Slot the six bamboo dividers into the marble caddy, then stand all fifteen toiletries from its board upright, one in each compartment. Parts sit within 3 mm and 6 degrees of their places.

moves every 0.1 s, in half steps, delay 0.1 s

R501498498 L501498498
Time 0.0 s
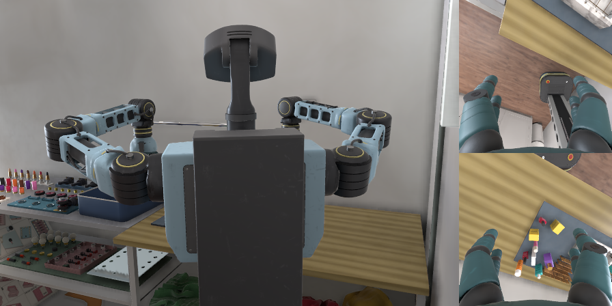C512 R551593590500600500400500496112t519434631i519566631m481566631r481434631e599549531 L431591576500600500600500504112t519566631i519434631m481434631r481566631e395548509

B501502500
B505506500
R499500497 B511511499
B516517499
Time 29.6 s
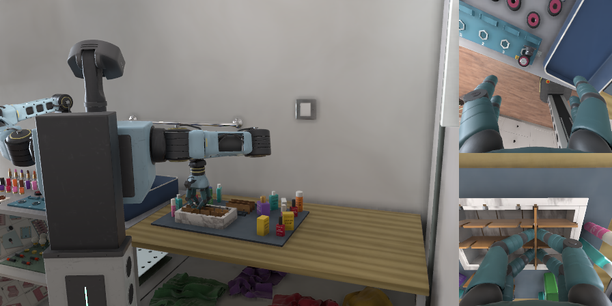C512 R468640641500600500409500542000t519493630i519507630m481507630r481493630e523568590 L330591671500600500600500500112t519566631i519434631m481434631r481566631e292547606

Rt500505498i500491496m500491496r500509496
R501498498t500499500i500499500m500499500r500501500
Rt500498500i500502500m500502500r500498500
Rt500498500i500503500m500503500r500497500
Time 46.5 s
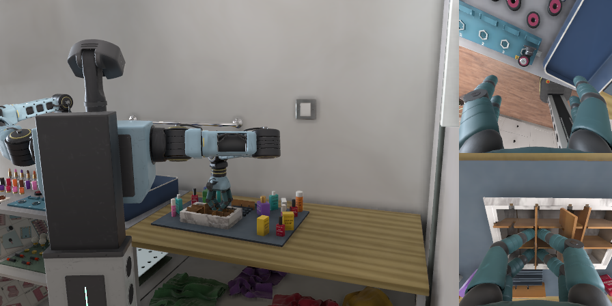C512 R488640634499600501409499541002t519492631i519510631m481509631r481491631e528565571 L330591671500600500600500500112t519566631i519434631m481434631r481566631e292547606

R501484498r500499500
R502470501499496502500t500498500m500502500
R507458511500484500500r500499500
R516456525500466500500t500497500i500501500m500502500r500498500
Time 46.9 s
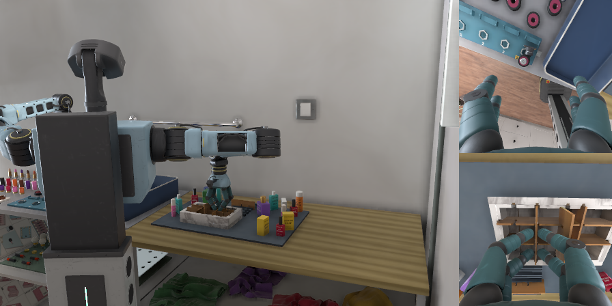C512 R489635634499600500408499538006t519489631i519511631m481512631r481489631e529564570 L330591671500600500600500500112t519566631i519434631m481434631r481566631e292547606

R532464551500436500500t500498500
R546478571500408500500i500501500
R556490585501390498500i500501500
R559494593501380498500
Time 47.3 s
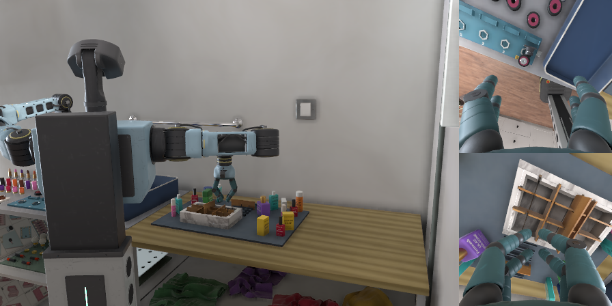C512 R495631644499600500400499499009t519487631i519512631m481513631r481488631e528565574 L330591671500600500600500500112t519566631i519434631m481434631r481566631e292547606

R559496593501380498500
R556496589503384499500e478506564
R550500577503396497500e477500562
R544504566505412498500
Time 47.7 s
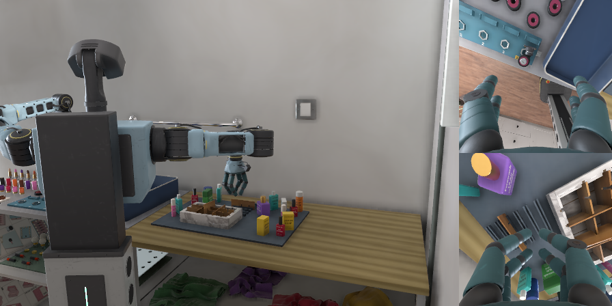C512 R506630662499600499432498427010t519487631i519513631m481513631r481488631e524566588 L330591671500600500600500500112t519566631i519434631m481434631r481566631e292547606

R532518546503438497500
R519532529503460497500
R510534512
R503528503503492499500
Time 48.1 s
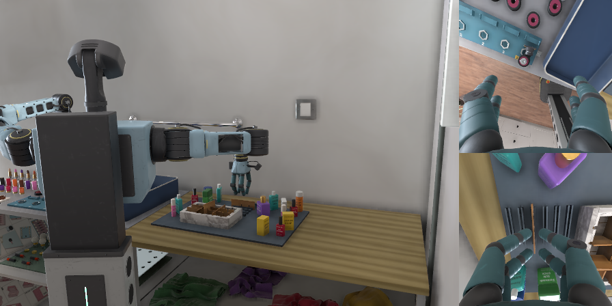C512 R511635669500600500457500410010t519487631i519513631m481513631r481488631e521568594 L330591671500600500600500500112t519566631i519434631m481434631r481566631e292547606

R500516500
R500508500
hold
R499500497
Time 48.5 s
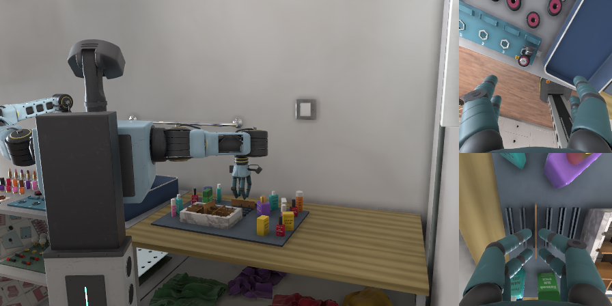C512 R511637669500600500458500409010t519487631i519513631m481513631r481488631e521569594 L330591671500600500600500500112t519566631i519434631m481434631r481566631e292547606

hold
hold
hold
R499512497
R499524497
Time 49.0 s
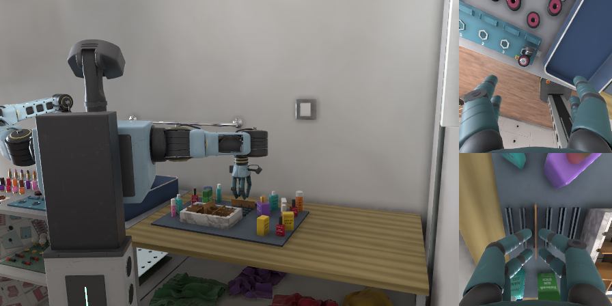C512 R511637669500600500458500409010t519487631i519513631m481513631r481488631e521569594 L330591671500600500600500500112t519566631i519434631m481434631r481566631e292547606

R499530497
R499526497t500505500i500495500m500495500r500504500
R499516497
R499508497t500505500m500494500
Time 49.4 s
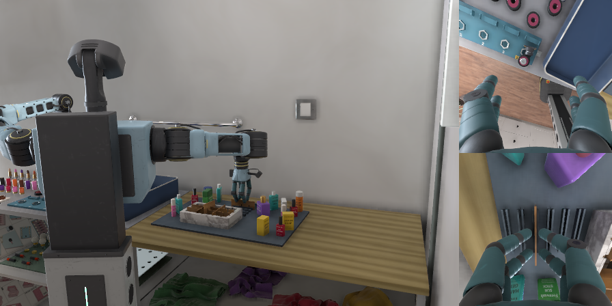C512 R511642669500600500458500409008t519488631i519512631m481512631r481488631e520570594 L330591671500600500600500500112t519566631i519434631m481434631r481566631e292547606

Rt500505500i500495500m500494500r500504501
Rt501500500i500500501m500499500r500504501
Rt500503499i500496499m500495498r500503499
Rt500507496i500489494m500488493r500510494
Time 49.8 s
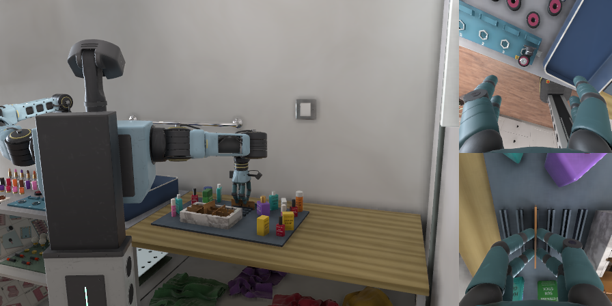C512 R511643669500600500458500409001t519492631i519509632m481508632r481492632e520570594 L330591671500600500600500500112t519566631i519434631m481434631r481566631e292547606

Rt500512494i500482490m500481490r500516490
R499498497t500512494i500481490m500481490r500518490
R499484497i500482490r500517491
R500470496500504500500
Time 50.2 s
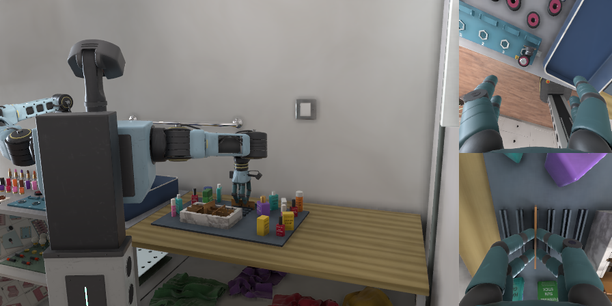C512 R511643669500600500458500409000t519493630i519507631m481506631r481493630e520570594 L330591671500600500600500500112t519566631i519434631m481434631r481566631e292547606

R493456485500518500500
R487450467500536500500
R477448442500566500500
R469452418500594500500
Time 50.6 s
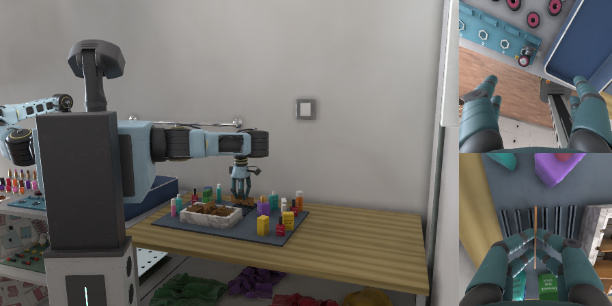C512 R510636666500600501445501416000t519493630i519507631m481506631r481493630e523568589 L330591671500600500600500500112t519566631i519434631m481434631r481566631e292547606

R463456400499614502500
R459458393499622502500
R459460393497622501500
R459462399497616501500
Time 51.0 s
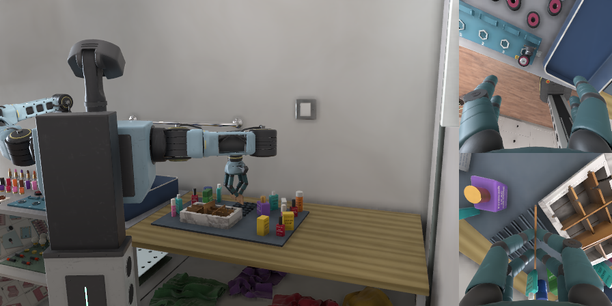C512 R504629651501600501408501461000t519493630i519507631m481506631r481493630e527565578 L330591671500600500600500500112t519566631i519434631m481434631r481566631e292547606

R463468411497602501500
R471478425499586502500
R478498445499564502500
R486516463499542502500
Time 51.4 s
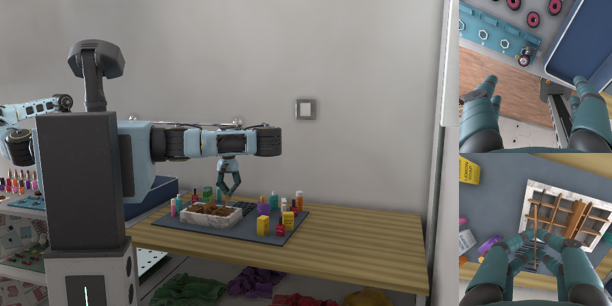C512 R497623634501600501405501530000t519493630i519507631m481506631r481493630e529561563 L330591671500600500600500500112t519566631i519434631m481434631r481566631e292547606

R493526480497522501500
R497524490
R500516496
R499508497499500502500
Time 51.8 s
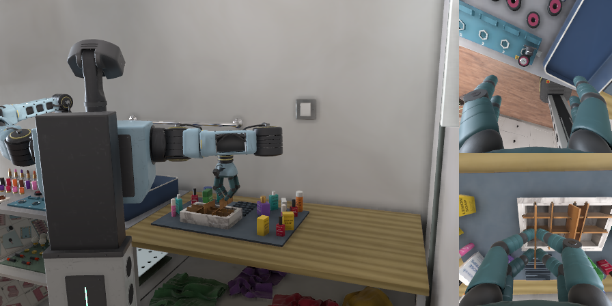C512 R496626630501600500410501543000t519493630i519507631m481506631r481493630e529561562 L330591671500600500600500500112t519566631i519434631m481434631r481566631e292547606

hold
hold
hold
R500508500502498501500
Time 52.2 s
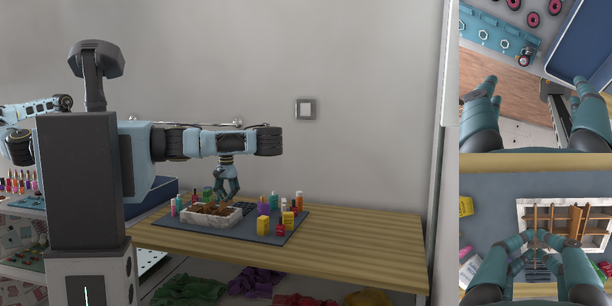C512 R496627630500600500410500543000t519493630i519507631m481506631r481493630e529561562 L330591671500600500600500500112t519566631i519434631m481434631r481566631e292547606

R500516500502496501500
R501522498
R499524497
R499526497
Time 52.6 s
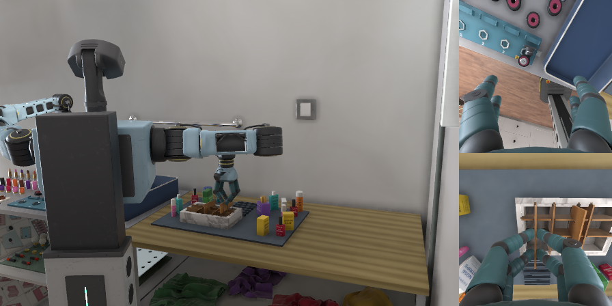C512 R496631630500600500409499542000t519493630i519507631m481506631r481493630e529562562 L330591671500600500600500500112t519566631i519434631m481434631r481566631e292547606

R498526499
R498530499
R499534497
R499532497
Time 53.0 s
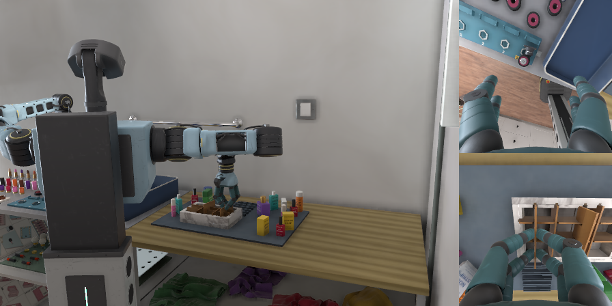C512 R496637630499600500409499542000t519493630i519507631m481506631r481493630e529562564 L330591671500600500600500500112t519566631i519434631m481434631r481566631e292547606

R501522498
hold
R499504497
hold
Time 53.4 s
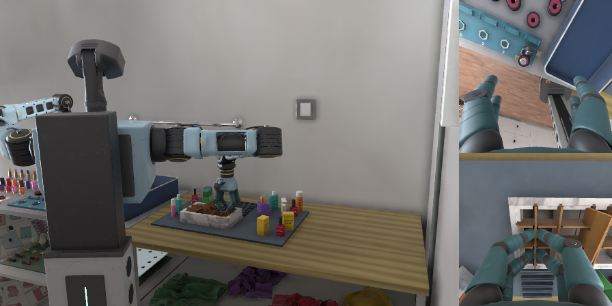C512 R496640630500600500409499542000t519493630i519507630m481506631r481493630e529563564 L330591671500600500600500500112t519566631i519434631m481434631r481566631e292547606

hold
R499500497t500506498i500491496m500491496r500509496
Rt500500501i500501500m500501500r500500501
Rt500498500i500502500m500502500r500498500
Rt500497500i500503500m500503500r500497500
Rt500497499
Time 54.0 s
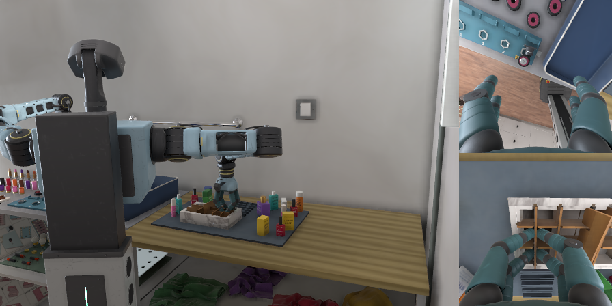C512 R496640630500600500409499542001t519492631i519509631m481508631r481491631e529563564 L330591671500600500600500500112t519566631i519434631m481434631r481566631e292547606

R501496498
R501484498i500501500m500502500
R498470499t500499500i500501500m500502500r500499500
R487456506497498501500t500499501i500501500
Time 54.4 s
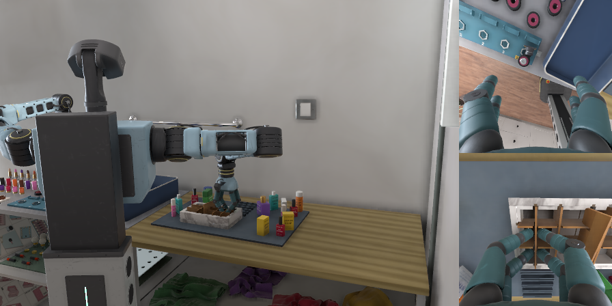C512 R496638630499600500409499542006t519489630i519511631m481510631r481489631e529562564 L330591671500600500600500500112t519566631i519434631m481434631r481566631e292547606

R474446514494496500500t500497501i500503500m500503500r500497500
R452442525487494500500
R436444534481492499500
R433456537481492499500e482512600
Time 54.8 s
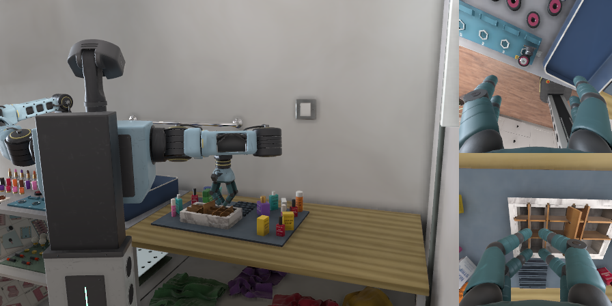C512 R490629633500600496408501539011t519486631i519513631m481513631r481487631e528564572 L330591671500600500600500500112t519566631i519434631m481434631r481566631e292547606

R439472533484492498500e479506590
R455496524488494498500
R467514515492496499500
R480522507496498500500
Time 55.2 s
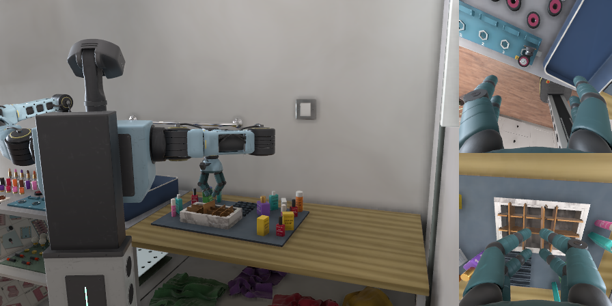C512 R481625639501599486406506535012t519486631i519514631m481514631r481486631e525565584 L330591672500600500600500500112t519566631i519434631m481434631r481566631e292547606

R490522503
R498516499
hold
R499504497
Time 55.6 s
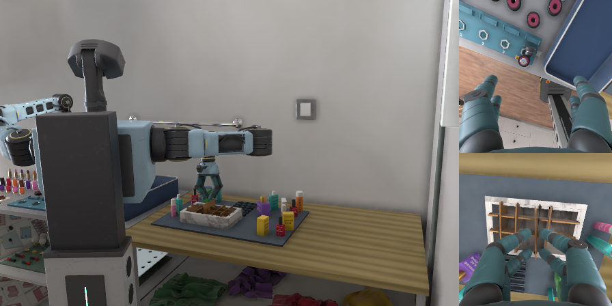C512 R478629640501599484406506534012t519486631i519514631m481514631r481486631e524567588 L330591671500600500600500500112t519566631i519434631m481434631r481566631e292547606

hold
hold
hold
R501510498
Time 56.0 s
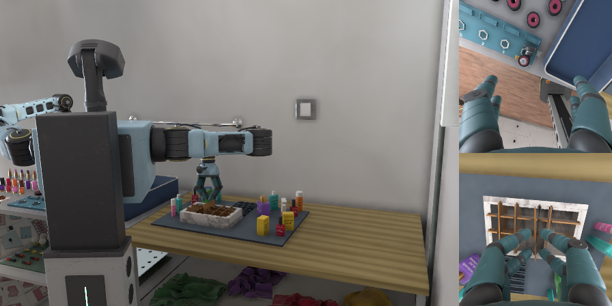C512 R478629640501599484406506534012t519486631i519514631m481514631r481486631e524567588 L330591671500600500600500500112t519566631i519434631m481434631r481566631e292547606

R500520496
R500524496
R500522496t500506500i500496500m500495500r500505500
R500514496
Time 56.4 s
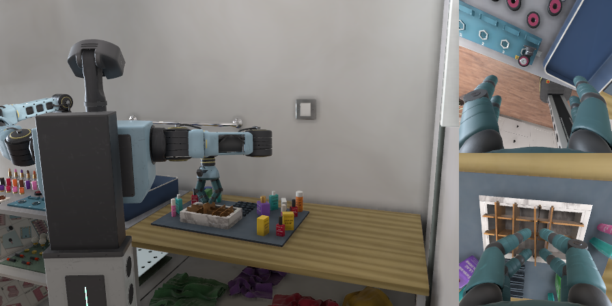C512 R478633639501599484406506534010t519487631i519513631m481513631r481487631e524568588 L330591671500600500600500500112t519566631i519434631m481434631r481566631e292547606

R500508496t500506500i500496500m500495500
Rt500506500i500495500m500495500r500505500
Rm500495500r500505500
Rt500500499i500501500m500499500r500505500
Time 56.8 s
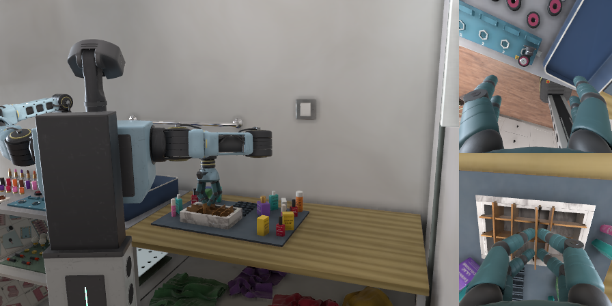C512 R478634639501599484406506534000t519494632i519509631m481508632r481492631e524568588 L330591671500600500600500500112t519566631i519434631m481434631r481566631e292547606

Rt500505497i500494497m500493496r500505497
Rt500510495i500487494m500486493r500511494
Rt500513494i500481491m500481490r500517491
R500494496506500500500
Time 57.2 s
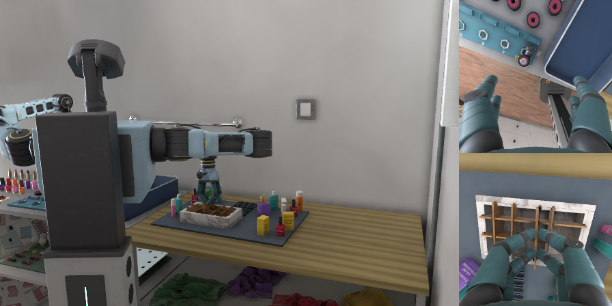C512 R478634639501599484406506534000t519495631i519509631m481507631r481493631e524568588 L330591671500600500600500500112t519566631i519434631m481434631r481566631e292547606

R500490494511500500500m500483491r500516491
R501486492517500500500
R499484491519502501500
R499480491519504501500
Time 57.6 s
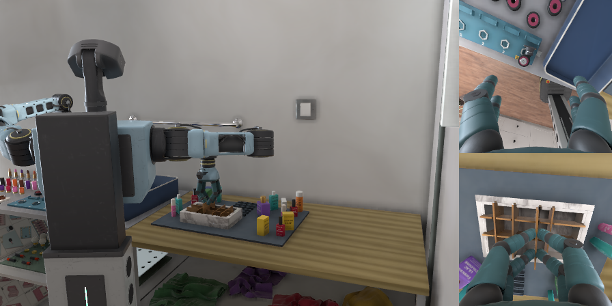C512 R478632638501600493406503535000t519495631i519508631m481507631r481493630e525567583 L330591671500600500600500500112t519566631i519434631m481434631r481566631e292547606

R498478493515506501500
R497480497510510502500
R496482499504512501500
R496488499500510500500
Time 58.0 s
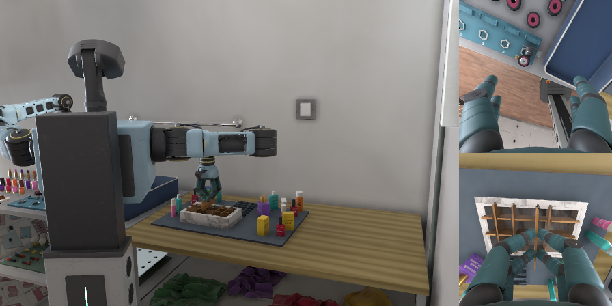C512 R478629638500600500408500540000t519495631i519508631m481507631r481493630e527565579 L330591671500600500600500500112t519566631i519434631m481434631r481566631e292547606

R496492499500508500500
hold
hold
hold
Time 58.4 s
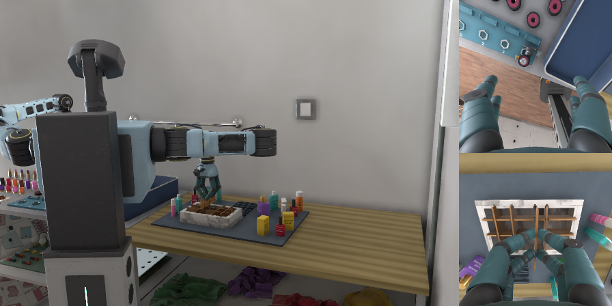C512 R477628638500600500410500543000t519495631i519508631m481507631r481493630e527565580 L330591671500600500600500500112t519566631i519434631m481434631r481566631e292547606

R501504496501494503500
R503512497501490503500
R501518496
R501522496
R501524498
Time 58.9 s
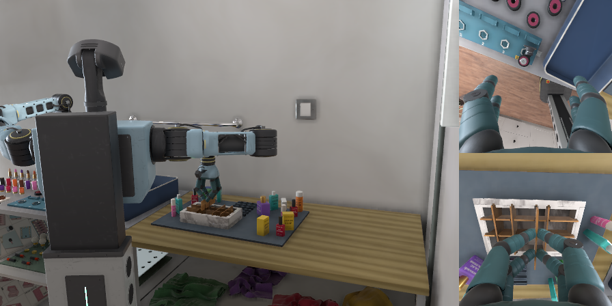C512 R478630638499600500408499539000t519495631i519508631m481507631r481493630e527566579 L330591671500600500600500500112t519566631i519434631m481434631r481566631e292547606

R501526498
R499530497
R499534497
R499528497
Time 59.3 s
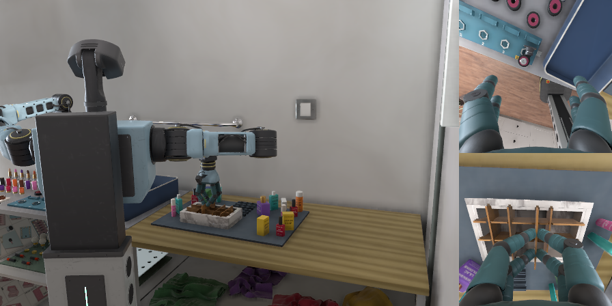C512 R478635638499600500408499539000t519495631i519508631m481507631r481493630e527567580 L330591671500600500600500500112t519566631i519434631m481434631r481566631e292547606

R501520498
R501510498
hold
hold
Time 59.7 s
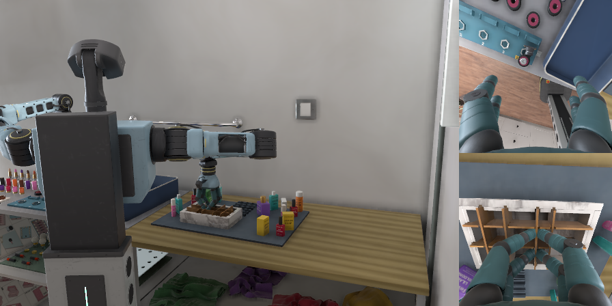C512 R478639638499600500408499539000t519495631i519508631m481507631r481493630e526568580 L330591671500600500600500500112t519566631i519434631m481434631r481566631e292547606

hold
Rt500505498i500491496m500491496r500508496
Rt500499500i500499500m500501500r500501500
Rt500498500i500502500m500502500r500498500
R501498498t500496500i500504500m500504500r500496500
Ri500504500
Rm500503500
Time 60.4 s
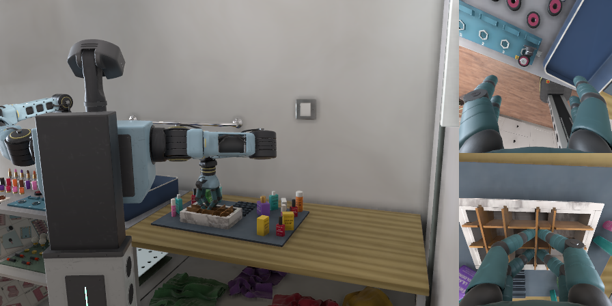C512 R478639638499600500408499539004t519491631i519511631m481510631r481490631e526568580 L330591671500600500600500500112t519566631i519434631m481434631r481566631e292547606

Rt500497500i500499500
Ri500499500
hold
hold
